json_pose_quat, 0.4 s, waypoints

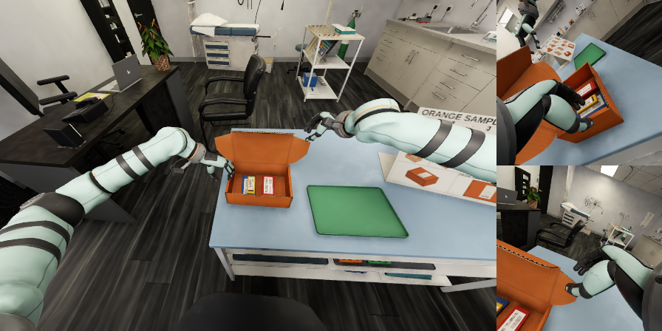R 592 -147 254, 20 45 -87, 98 -9 18, 26, tips 13 20 104, 18 58 105, 4 59 105. L 502 126 119, -3 -14 -99, -21 97 -13, 26, tips 13 -19 104, 18 -58 105, 4 -59 105. Base. Head 4 40. Camera 151 6 576, 67 6 -74, 8 -100 -1
{"right": {"position": [0.592, -0.147, 0.254], "rotation": [0.096, -0.699, -0.669, -0.234], "gripper": 0.026, "thumb": [0.013, 0.020, 0.104], "index": [0.018, 0.058, 0.105], "middle": [0.004, 0.059, 0.105]}, "left": {"position": [0.502, 0.126, 0.119], "rotation": [0.024, 0.103, -0.992, 0.069], "gripper": 0.026, "thumb": [0.013, -0.019, 0.104], "index": [0.018, -0.058, 0.105], "middle": [0.004, -0.059, 0.105]}, "base": [0.000, 0.000, 0.000], "head": [0.078, 0.691]}

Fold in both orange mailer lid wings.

{"right": {"position": [0.622, -0.187, 0.221], "rotation": [0.202, -0.710, -0.633, -0.234], "index": [0.018, 0.059, 0.105]}, "left": {"position": [0.511, 0.163, 0.165], "rotation": [0.111, 0.304, -0.943, 0.073]}, "head": [0.077, 0.691]}
